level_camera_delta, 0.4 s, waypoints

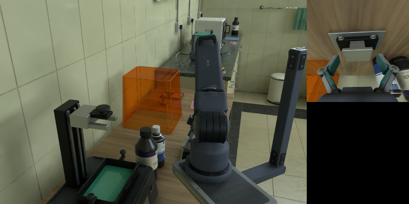R 153 664 1088, -35 93 8, -24 -1 -97, 96. Camera 730, 0 39 92, 100 1 0

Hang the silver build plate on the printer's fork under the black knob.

R500500500500500500456
